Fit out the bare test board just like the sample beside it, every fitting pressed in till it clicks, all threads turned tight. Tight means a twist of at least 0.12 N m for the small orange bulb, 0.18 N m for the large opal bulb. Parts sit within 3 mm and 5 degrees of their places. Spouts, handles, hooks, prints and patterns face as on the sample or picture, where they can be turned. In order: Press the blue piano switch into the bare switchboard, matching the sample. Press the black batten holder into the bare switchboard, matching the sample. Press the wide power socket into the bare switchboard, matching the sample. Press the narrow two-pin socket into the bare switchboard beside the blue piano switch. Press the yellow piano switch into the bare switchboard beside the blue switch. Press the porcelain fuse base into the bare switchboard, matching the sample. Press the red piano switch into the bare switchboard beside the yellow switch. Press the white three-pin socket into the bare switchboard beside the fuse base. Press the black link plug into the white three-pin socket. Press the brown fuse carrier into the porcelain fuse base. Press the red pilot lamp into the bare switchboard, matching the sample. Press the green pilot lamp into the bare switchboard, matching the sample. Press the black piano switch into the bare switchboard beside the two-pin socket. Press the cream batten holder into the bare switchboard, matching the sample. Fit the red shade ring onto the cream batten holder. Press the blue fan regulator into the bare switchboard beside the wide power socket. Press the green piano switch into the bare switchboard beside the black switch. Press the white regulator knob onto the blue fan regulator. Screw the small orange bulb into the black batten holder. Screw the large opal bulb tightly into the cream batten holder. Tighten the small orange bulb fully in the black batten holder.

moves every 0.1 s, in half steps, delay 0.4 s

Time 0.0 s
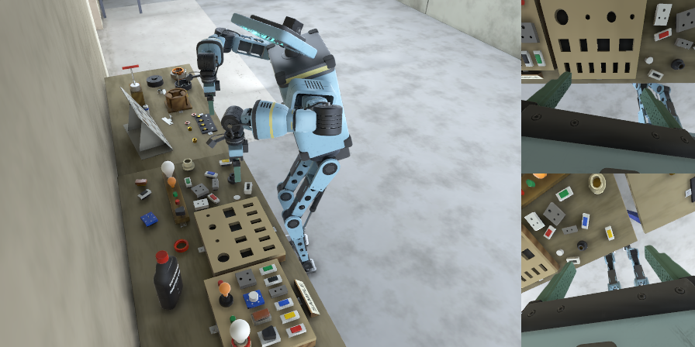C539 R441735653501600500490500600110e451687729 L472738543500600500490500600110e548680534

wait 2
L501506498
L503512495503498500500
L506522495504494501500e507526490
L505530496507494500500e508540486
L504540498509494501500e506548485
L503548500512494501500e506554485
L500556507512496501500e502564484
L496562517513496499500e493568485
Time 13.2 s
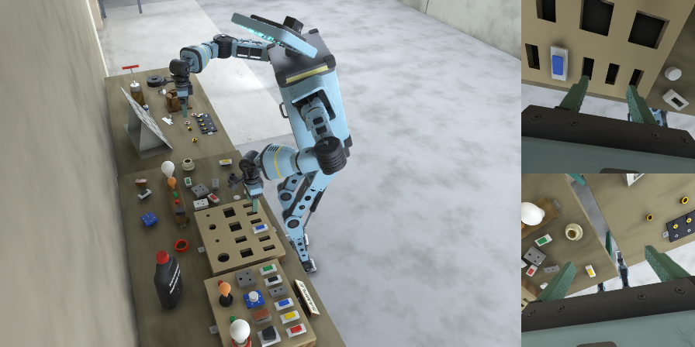C539 R406753679500600500490500600110e449700744 L482792559500600500467500595060e549713527

L462512605
L460512604
L463514604
L463512604
L464514599
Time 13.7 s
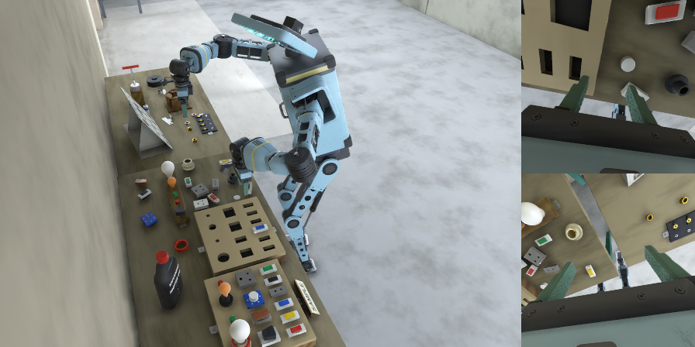C539 R406753679500600500490500600110e449701744 L472795587500600500468500595060e523724531

L467520592e417532561
L476524569
L484522543
L493516520
hold
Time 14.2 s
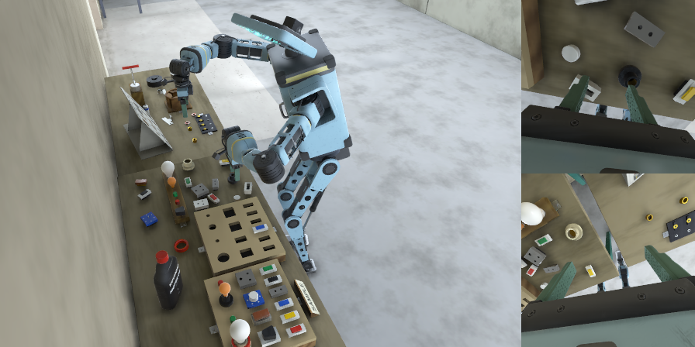C539 R406753679500600500490500600110e449700744 L462800616500600500467500595060e497735545

hold
hold
L500514500
L500526503
L500536503
L500538500
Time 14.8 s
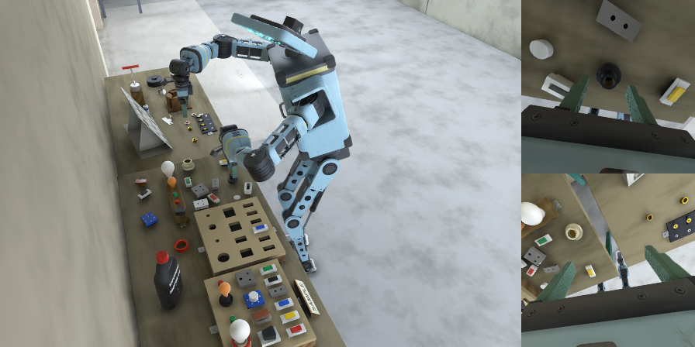C539 R406753679500600500490500600110e449700744 L460802620500600500467500595060e492738550

L500534500
L500526500
L500514500
hold
L500500500
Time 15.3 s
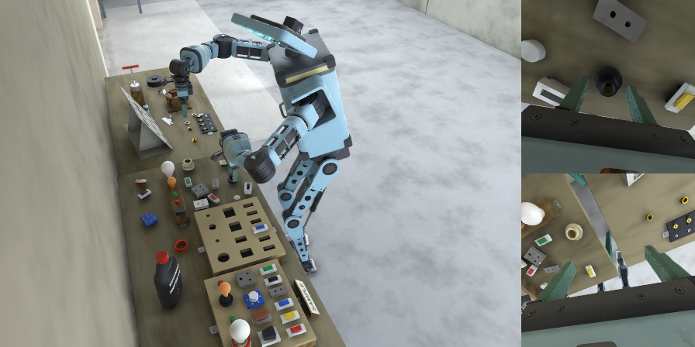C539 R406753679500600500490500600110e449701744 L460811620500600500467500595060e493742551

L500500500500500500460
L500500500500500500460
L500500500500500500460
L500500500500500500460
L500500500500500500490
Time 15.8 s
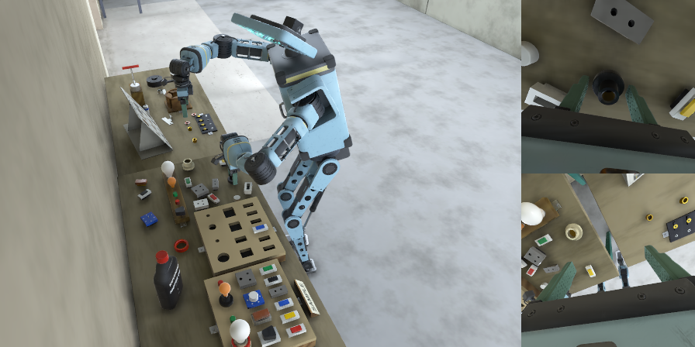C539 R406753679500600500490500600110e449700744 L461813620500600500467500595058e493743551

L500500500500500500490
L500500500500500500490
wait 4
L496482488
L494466471
L490456441
L486456416e542452451
L482458401e550448450
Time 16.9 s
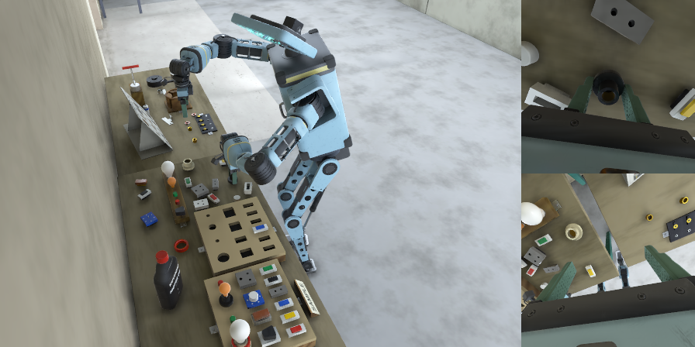C539 R406753679500600500490500600110e449701744 L460812619500600500468500595046e494742551

L480464397
L478468396
L479470395
L481476396
L480480393
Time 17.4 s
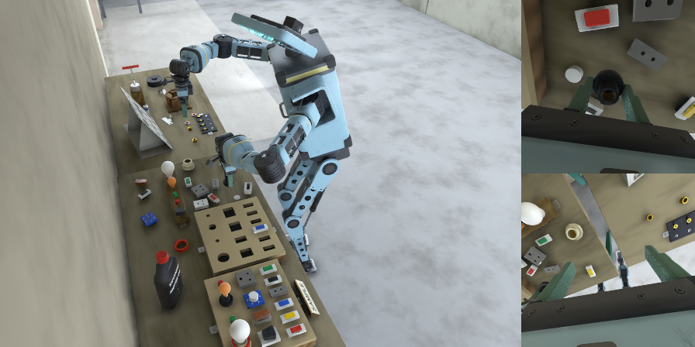C539 R406753679500600500490500600110e449700744 L456801598500600500468500595046e505731539

L480484393
L479488392
L479494392
L480498393e508490496
L481504398498500499500e501492498
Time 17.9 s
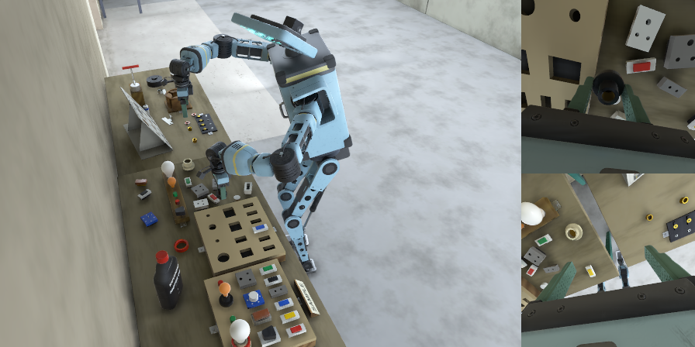C539 R406753679500600500490500600110e449700744 L450794569500600501467499595046e517724532

L482510408e494498501
L488520437
L492524463
L497516483
hold
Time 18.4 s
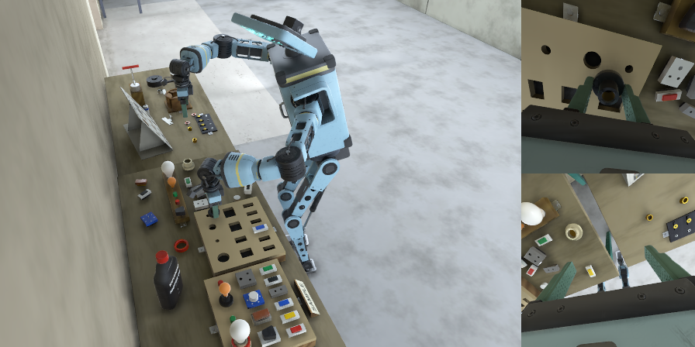C539 R406753679500600500490500600110e449700744 L445795542501600500467500595046e519722531

hold
hold
L499508502
L499518502
L499522502
L500522500
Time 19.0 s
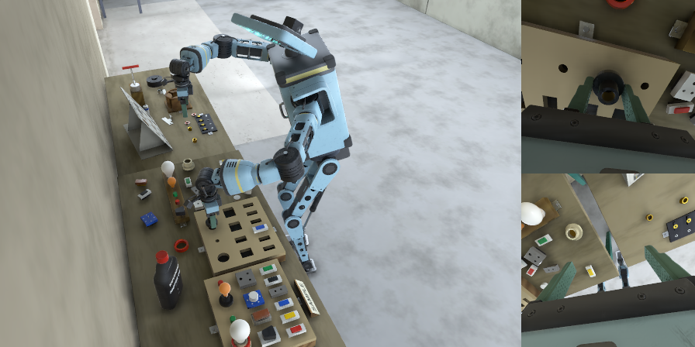C539 R406753679500600500490500600110e449700744 L444798536500600500468500595046e518724532

L500520500
L500520500
L500520500
L499526502
L499528502
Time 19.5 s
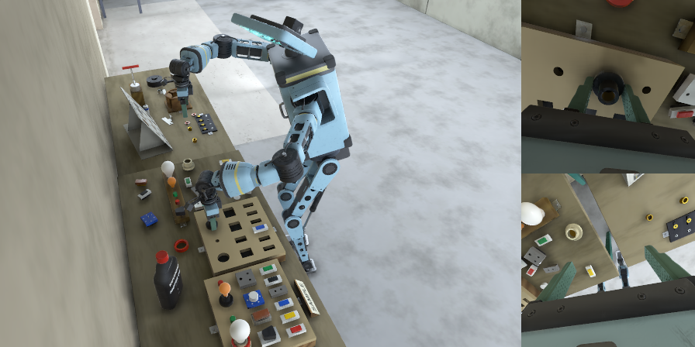C539 R406753679500600500490500600110e449701744 L444803537501600500467500595046e517725532

L500528500501500498500
hold
hold
L499512502
L499500502
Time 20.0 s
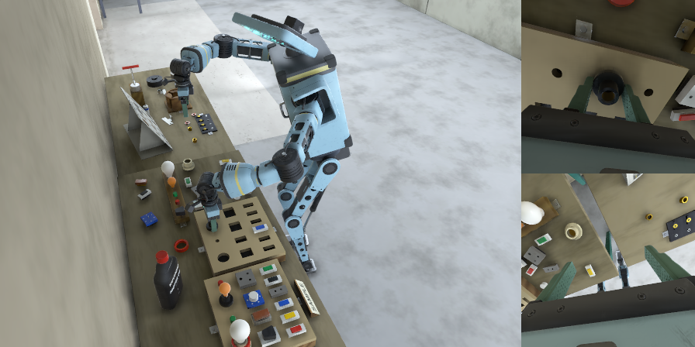C539 R406753680500600500490500600110e449701743 L444803537500600500467500594046e517726533

L499498502
hold
hold
hold
L499498502502500501510
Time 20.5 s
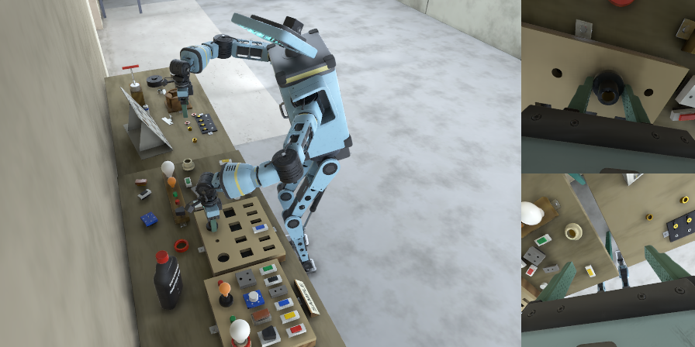C539 R405754679500600500490500600110e448701744 L444803537501600500467500594046e517726532

hold
hold
hold
L501498498
L501480498
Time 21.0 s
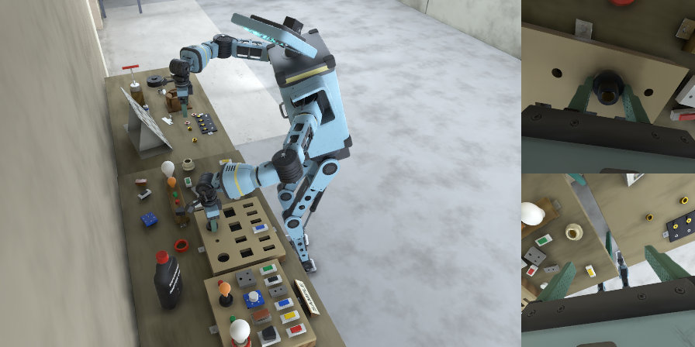C539 R406753679500600500490500600110e449700744 L443803537500600500467500594054e517726532

L500458500
L499432504
L495418514500498500500
L488434541500494500500
L479466568501492498516e473490508
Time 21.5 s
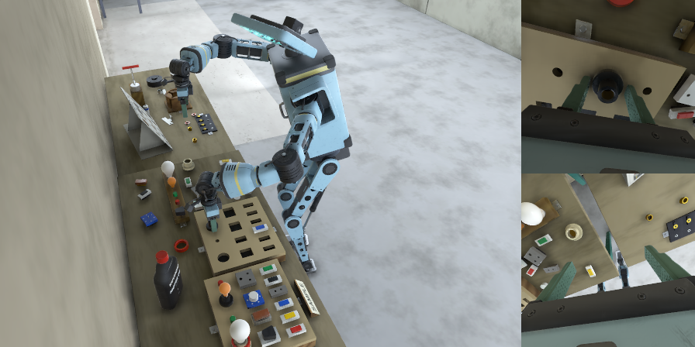C539 R406753679500600500490500600110e449700744 L443800537500600501467499594056e518724532

L471498590501490498500
L467520599500488500500
L470534601500486500500
L468536600500488500500
L469536598500488500500
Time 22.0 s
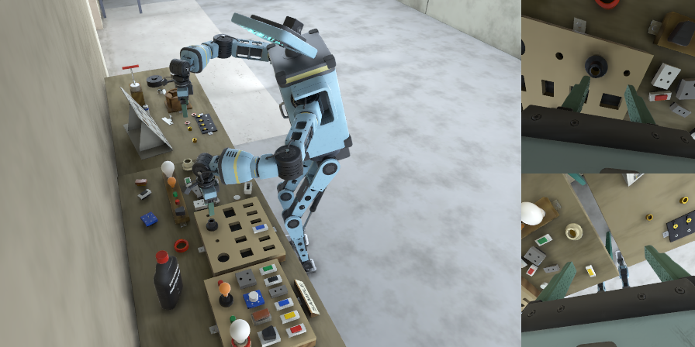C539 R406753679500600500490500600110e449701744 L440785547500600501463499593070e514721533

L468538600500488500500
L468538600500488500500e440522546
L469538598500488500500e441522549
L470538591499488502500e447524551
L475544583500488500500
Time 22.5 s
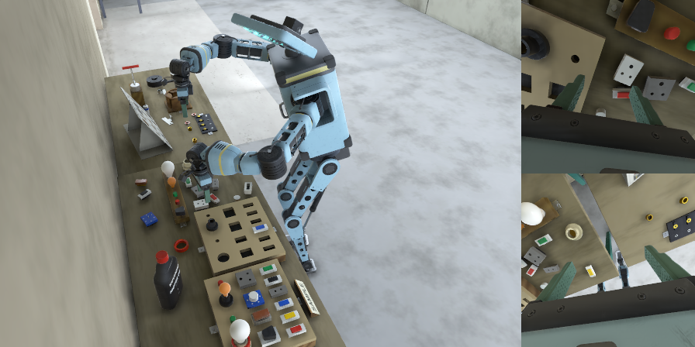C539 R406753679500600500490500600110e449700744 L432794574500600500452500588072e499728542

L481534558502492501500
L491532533502496501500
L496518512
hold
hold
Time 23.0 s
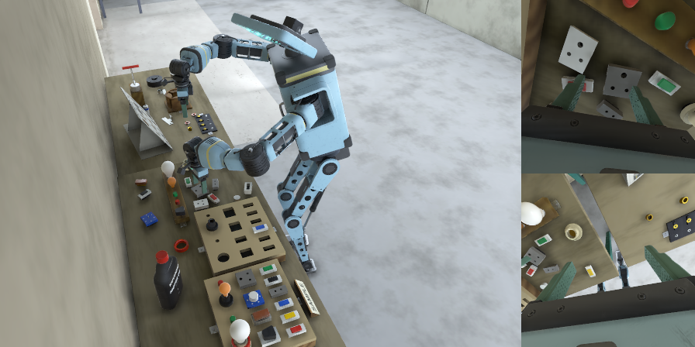C539 R406753679500600500490500600110e449700744 L424804599500600500443500582072e486735555

L497512500
L496522502
L497526500
L498522499
L500514500
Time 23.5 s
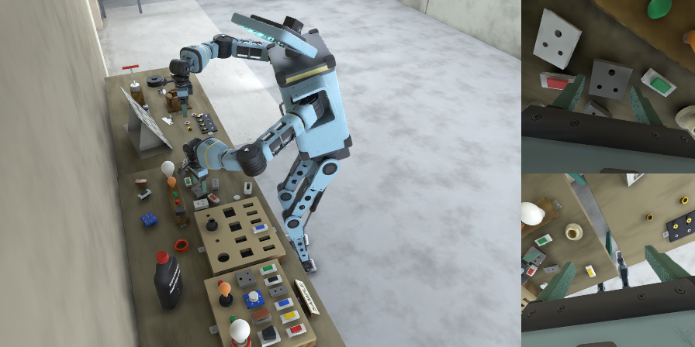C539 R406753679500600500490500600110e449700744 L424808601500600500442499581072e485737556

hold
L500500500
L500500500500500500460
L500500500500500500460
L500500500500500500460
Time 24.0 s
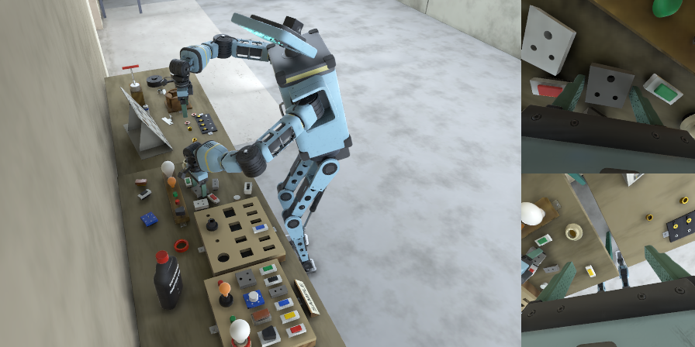C539 R406753679500600500490500600110e449700744 L423813601500600501442499581072e485739558

L500500500500500500490
L500500500500500500490
L500500500500500500490
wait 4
L500482500
L501462498
L508440489500502500500
L523432475500504500500e520462465
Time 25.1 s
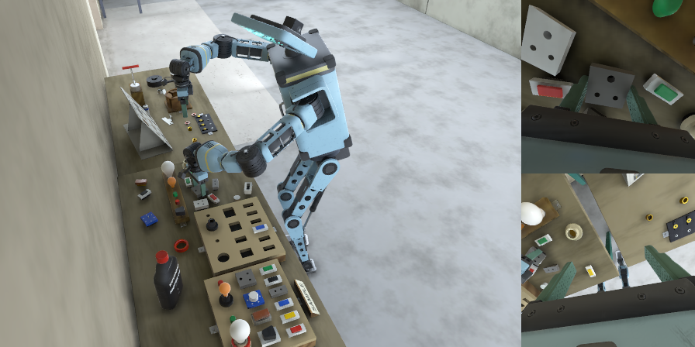C539 R406753679500600500490500600110e449700744 L423813601500600501442499581060e485739558

R500500500 L539440452500508500500e539462449
L554460435498512499500e556470442
L561480428500514497500e566480441
L563486425500514500500e573480446
L563494425500514500500e576480451
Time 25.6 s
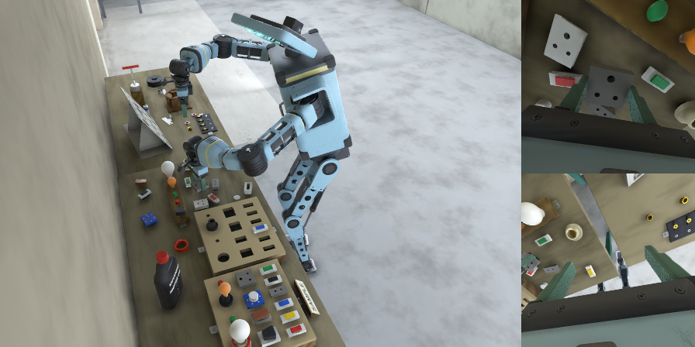C539 R405753679500600500490500600110e449700744 L426800598499600500444499583060e490731550

L563494425500514500500
L563498425500514497500
L563498425500514497500
L557500430500514500500
L551506438500512500500
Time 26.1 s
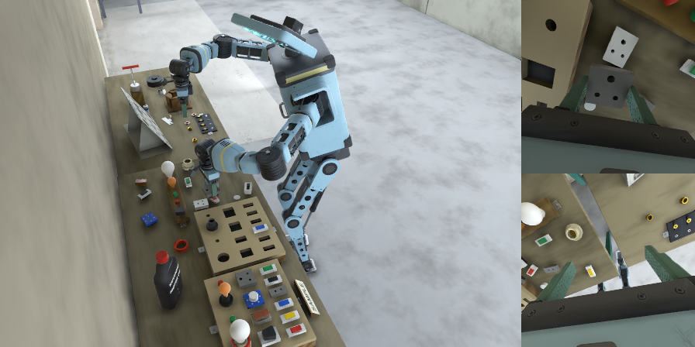C539 R406753679500600500490500600110e449700744 L444795576499600500456499590060e510726535

L537512455498508499500
L521516473498504499500
L508512489
L502504497
hold
